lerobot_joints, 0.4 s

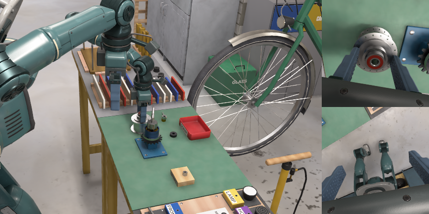R joints 150 22 -120 84 -36 97 -130, 402 -109 416, 0 0 -100, 0 -100 0, 110. L joints 107 56 -122 93 -81 72 42, 485 333 71, 1 -1 -100, 16 -99 1, 54. Torso joints 404. Base. Camera 430 -971 904, 8 85 -52, 100 -6 7
{"right_j1.pos": 150.5, "right_j2.pos": 21.9, "right_j3.pos": -119.6, "right_j4.pos": 83.7, "right_j5.pos": -36.4, "right_j6.pos": 97.3, "right_j7.pos": -129.7, "right_grip.pos": 100, "left_j1.pos": 107.4, "left_j2.pos": 55.7, "left_j3.pos": -121.5, "left_j4.pos": 93.1, "left_j5.pos": -80.6, "left_j6.pos": 72.3, "left_j7.pos": 42.3, "left_grip.pos": 49, "t1.pos": 403.7, "forward.pos": 0.0, "left.pos": 0.0, "turn_left.pos": 0.0}

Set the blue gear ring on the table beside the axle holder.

{"right_j1.pos": 150.5, "right_j2.pos": 21.9, "right_j3.pos": -119.6, "right_j4.pos": 83.8, "right_j5.pos": -36.4, "right_j6.pos": 97.2, "right_j7.pos": -129.7, "right_grip.pos": 100, "left_j1.pos": 110.7, "left_j2.pos": 56.5, "left_j3.pos": -120.1, "left_j4.pos": 94.7, "left_j5.pos": -80.3, "left_j6.pos": 75.6, "left_j7.pos": 43.2, "left_grip.pos": 50, "t1.pos": 403.8, "forward.pos": -0.2, "left.pos": 0.0, "turn_left.pos": 0.0}
